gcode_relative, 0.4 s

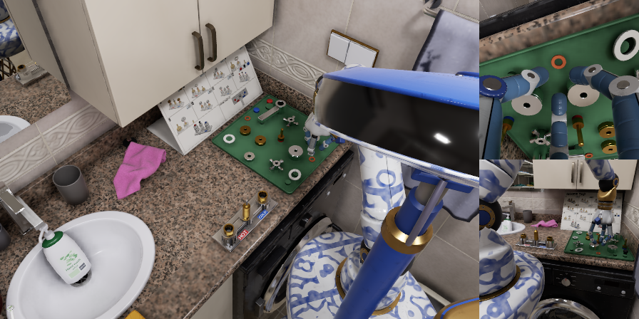R 523 -44 70, -1 1 -100, 23 97 0, 26, tips 0 -21 147, 18 10 146, -19 11 147. Base. Camera -260 428 1071, 61 -17 -77, -26 -97 1

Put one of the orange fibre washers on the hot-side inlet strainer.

G91 G1 X0.6 Y-0.2 Z-7.8 A0.0 B0.0 C0.0 S28.6
M100 (thumb) 0.0 -1.4 0.1
M100 (index) 0.9 1.0 0.0
M100 (middle) -0.9 1.0 0.0
